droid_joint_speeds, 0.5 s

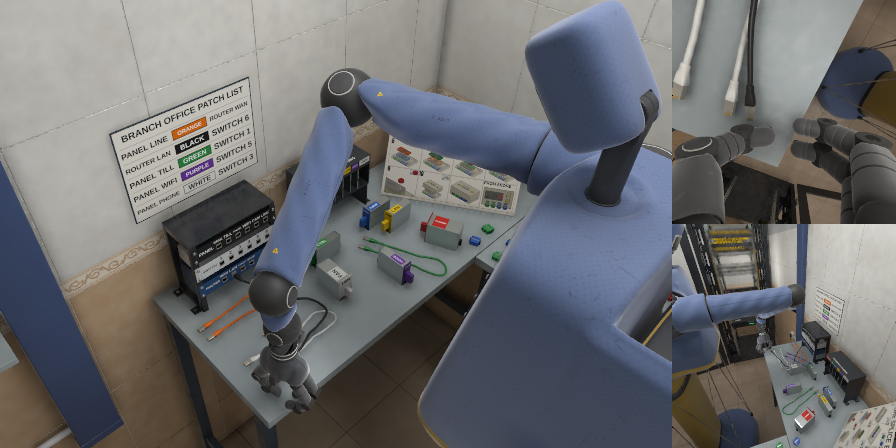R joints 91 -9 -121 108 -59 -10 4, 475 219 13, 3 2 -100, -94 -34 -3, 19, tips 0 -22 160, 15 19 160, -15 19 160. Torso joints 897. Base. Camera -125 637 1205, 54 -51 -67, -69 -73 1

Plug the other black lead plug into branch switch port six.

[0.08, 0.09, -0.01, -0.03, 0.04, 0.16, -0.28, 0.88, 0.000, 0.000, 0.000, 0.000, 0.000, 0.000, 0.000, 0.000, 0.000, -0.002, 0.000, 0.000, 0.000]
